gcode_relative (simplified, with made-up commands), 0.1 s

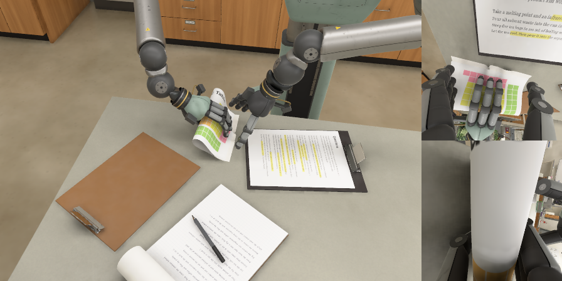R 468 -272 29, -1 78 -62, 0 62 78, 0, tips 0 -4 142, 23 4 144, 0 12 147, -23 3 144. L 468 -229 58, -1 -48 -88, 99 13 -8, 126, tips 0 76 145, 23 -74 147, 0 -74 147, -23 -74 147. Camera 1222 -184 781, -68 -12 -73, -17 99 0

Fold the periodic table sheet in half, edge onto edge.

G4 P0
